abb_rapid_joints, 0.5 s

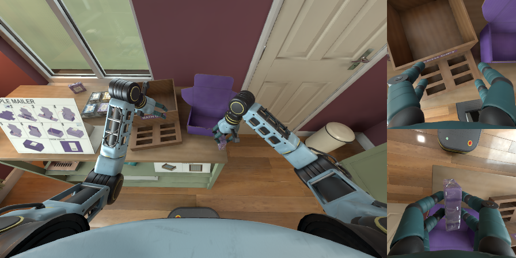R joints 37 32 -44 106 56 -103 -48, 445 -132 956, -1 13 -99, -14 98 13, 20, tips 19 -18 131, 19 18 131, -19 18 131, -19 -18 131. L joints 25 11 -12 110 15 -105 97, 546 190 1025, 44 -8 -89, -18 -98 0, 96, tips 19 56 131, 19 -56 131, -19 -56 131, -19 56 131. Torso joints 787. Base. Head 0 54. Camera 127 0 1476, 58 0 -82, 0 -100 0
T_ROB_R: MoveAbsJ [37.4,32.4,-43.9,106.0,55.6,-103.4,-47.7], vmax, fine, tool0;
T_ROB_R: g_MoveTo 20.1;
T_ROB_R: Set_thumb [18.9,-18.4,130.5];
T_ROB_R: Set_index [18.6,17.9,130.6];
T_ROB_R: Set_middle [-18.6,17.8,130.8];
T_ROB_R: Set_ring [-18.6,-18.4,130.8];
T_ROB_L: MoveAbsJ [25.2,10.8,-11.8,109.9,15.2,-104.7,97.1], vmax, fine, tool0;
T_ROB_L: g_MoveTo 95.7;
T_ROB_L: Set_thumb [18.5,56.1,131.4];
T_ROB_L: Set_index [18.6,-55.9,131.1];
T_ROB_L: Set_middle [-18.6,-55.7,131.0];
T_ROB_L: Set_ring [-18.6,55.7,131.2];
Set_torso [786.6];
Set_base [0.0,0.0,0.0];
Set_head [0.1,54.5];

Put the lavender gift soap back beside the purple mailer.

T_ROB_R: MoveAbsJ [44.2,20.8,-50.2,95.7,53.1,-102.5,-43.6], vmax, fine, tool0;
T_ROB_R: g_MoveTo 5.1;
T_ROB_R: Set_thumb [18.9,-2.2,124.4];
T_ROB_R: Set_index [18.6,-9.7,117.2];
T_ROB_R: Set_middle [-18.6,-9.9,116.6];
T_ROB_R: Set_ring [-18.6,10.5,115.9];
T_ROB_L: MoveAbsJ [20.6,22.8,6.6,110.8,30.0,-109.0,81.2], vmax, fine, tool0;
T_ROB_L: g_MoveTo 96.2;
T_ROB_L: Set_thumb [18.5,56.3,131.4];
T_ROB_L: Set_index [18.6,-56.0,131.6];
T_ROB_L: Set_middle [-18.6,-56.7,131.3];
T_ROB_L: Set_ring [-18.6,56.2,131.1];
